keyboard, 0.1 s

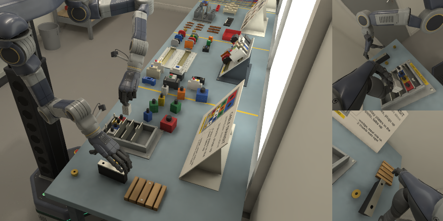R -170 862 733, -4 100 -8, 91 0 -41, 96, tips 15 -36 106, 21 130 107, 4 130 108, -12 131 105, -31 124 85. L -137 792 1022, -1 100 0, 30 0 95, 6, tips 15 -35 124, 24 -56 126, 7 -57 125, -10 -43 56, -22 -42 51. Base. Camera 960, 3 63 77, 100 -5 0

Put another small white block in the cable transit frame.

R> s1 L> a1 f6 s8 e1 x6
